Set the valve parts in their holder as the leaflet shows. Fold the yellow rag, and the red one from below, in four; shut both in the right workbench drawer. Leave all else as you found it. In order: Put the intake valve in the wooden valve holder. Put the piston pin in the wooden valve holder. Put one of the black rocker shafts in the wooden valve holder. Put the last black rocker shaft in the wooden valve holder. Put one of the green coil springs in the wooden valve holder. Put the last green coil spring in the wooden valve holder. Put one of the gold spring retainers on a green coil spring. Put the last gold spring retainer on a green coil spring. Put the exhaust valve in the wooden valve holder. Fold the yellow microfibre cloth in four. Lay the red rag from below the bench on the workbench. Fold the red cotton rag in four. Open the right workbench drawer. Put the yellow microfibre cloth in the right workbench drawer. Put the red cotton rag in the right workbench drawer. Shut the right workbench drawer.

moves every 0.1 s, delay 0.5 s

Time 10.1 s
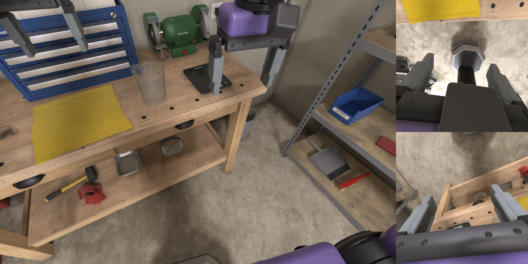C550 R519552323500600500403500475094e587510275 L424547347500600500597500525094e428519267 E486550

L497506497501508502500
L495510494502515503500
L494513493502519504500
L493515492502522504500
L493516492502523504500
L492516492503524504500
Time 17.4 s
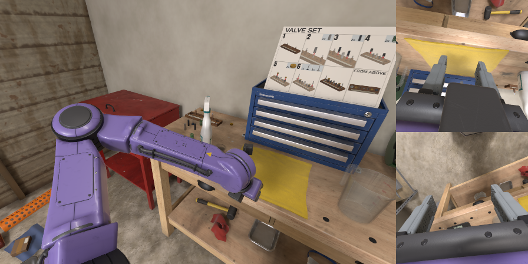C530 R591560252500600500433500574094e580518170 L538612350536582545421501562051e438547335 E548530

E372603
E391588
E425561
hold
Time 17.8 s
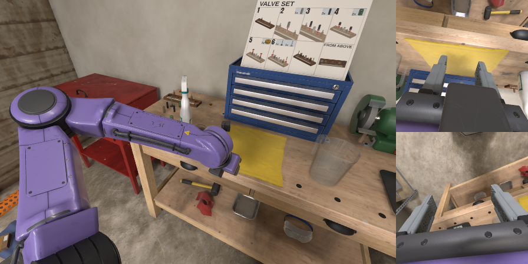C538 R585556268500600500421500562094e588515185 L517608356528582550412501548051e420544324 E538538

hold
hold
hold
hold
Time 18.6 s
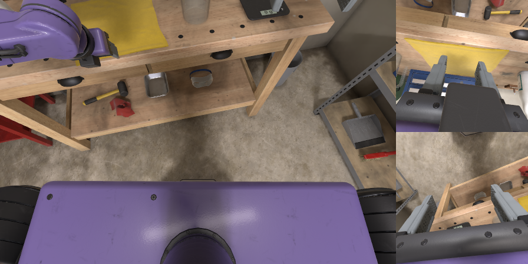C569 R542546321500600500400500500094e595505257 L434598348491582557401501483051e377534263 E500569

E441432
E419407
E414401
E429418
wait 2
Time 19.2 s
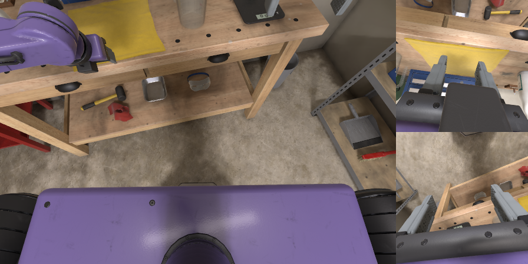C565 R536547322500600500400500494094e594506262 L427599342487582556403501477051e376535254 E496565

hold
hold
hold
hold
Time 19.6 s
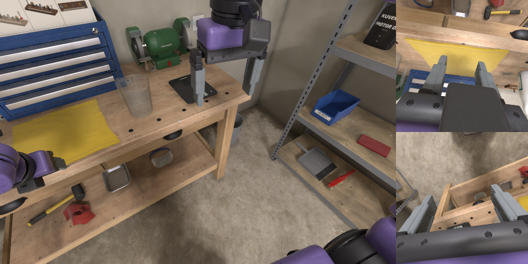C545 R509554323500600500407500464094e581512283 L399606310471582550414501449051e376541211 E479545

hold
B502500500
B508500500
B518500500
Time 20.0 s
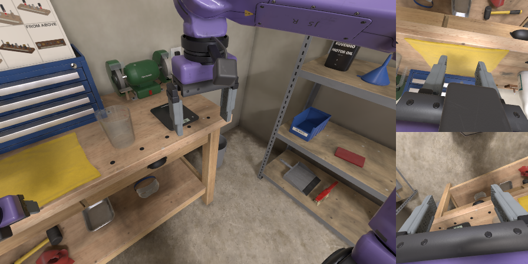C540 R502556322500600500409500458094e577514288 L393608301468582547418501443051e377543201 E475540

B530500500
B541500500
B550500500
B557500500
B563500500
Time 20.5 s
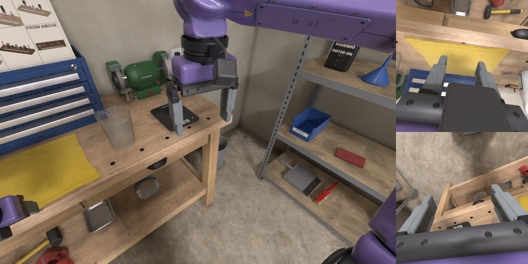C540 R502555323500600501409500458094e577514289 L393607302467582548418501443051e377543202 E475540

R500500500 B567500500
B570500499
B570500499
B568500500
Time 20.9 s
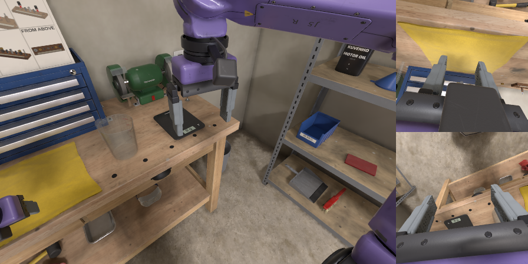C540 R502555322500600500409500458094e577514288 L393608301468582548418501443051e377543201 E475540

B564500500
L501499498 B559500500
B552500500
B543500500
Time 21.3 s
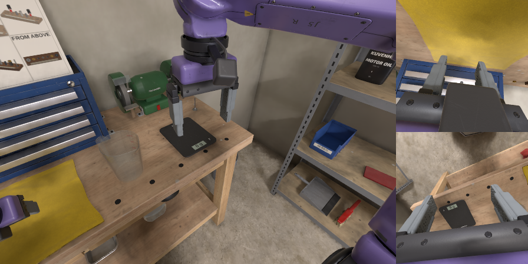C540 R502555322500600500409500458094e579514284 L393608301468582547418501443051e379543197 E475540

B533500500
B522500500
B510500500
hold
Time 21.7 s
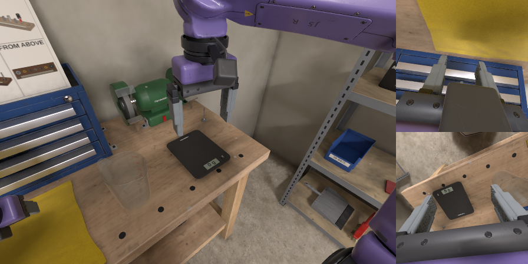C540 R502556322500600500409500458094e579514285 L393608301468582547418500443051e379543198 E475540

hold
R502501502501496500500e503505508 B500500500
R502504509502492499500e505511516
R504508517504486498500e508518526
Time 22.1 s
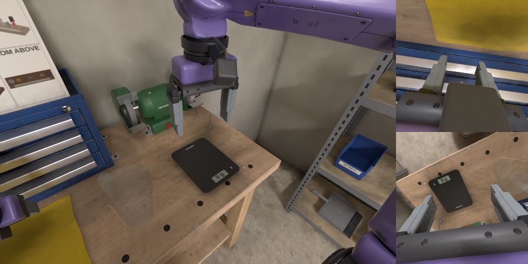C540 R502556322500600500409500458094e578514286 L393608301468582547418500443051e378543199 E475540

R507509520506481497500e510524532
R509510521507478497500e510526532
R509510522508477497500e510524526
R508511523508476497500
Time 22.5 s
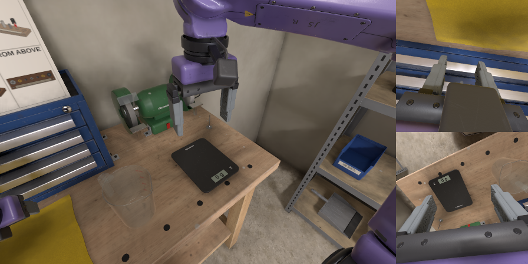C540 R502556323500600501410501456094e577514289 L393607301468582548418501443051e377543201 E475540

R507511524507476497500
R507511524507476497500
R507510523507477497500
R508510523508477497500
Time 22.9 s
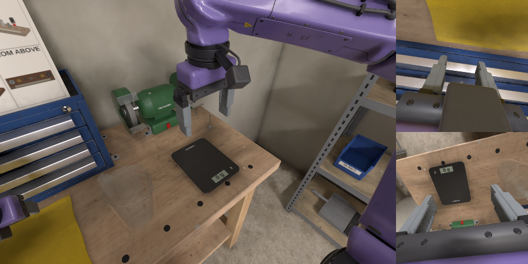C540 R504559330503600508424507436094e581523300 L393607301468582547418501443051e377543201 E475540

R507510523508477497500
R507510523508476497500
R507511523507476497500
R507510523507476497500
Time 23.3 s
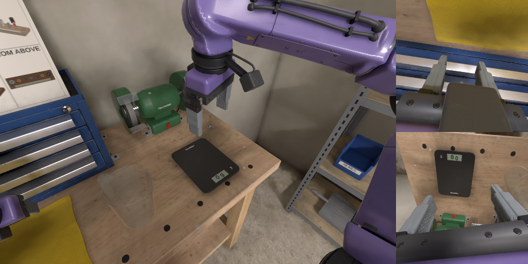C540 R507563338502598517444516418094e584529304 L393608301468582547418501443051e377543201 E475540

R507510523507477497500
R506510523508477497500
R506510522508477498500
R506510523508476497500
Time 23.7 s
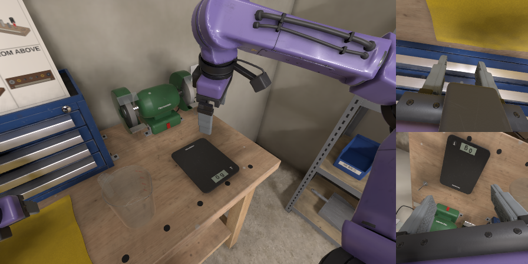C540 R509566345500597526469525408094e587535308 L393608301468582547418501443051e377543201 E475540

R506510522507476497500
R506511522507476497500
R506511522507477497496
R505511522508478495500e508520504
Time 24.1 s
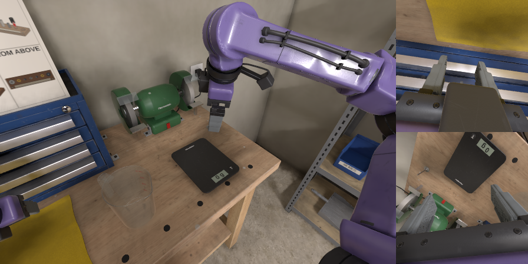C540 R511569352496595532492532405094e590540310 L393608301468582547418501443051e377543201 E475540

R505511521509479492495
R504512521510480489500
R504512520510481488495
R503512520510481487500
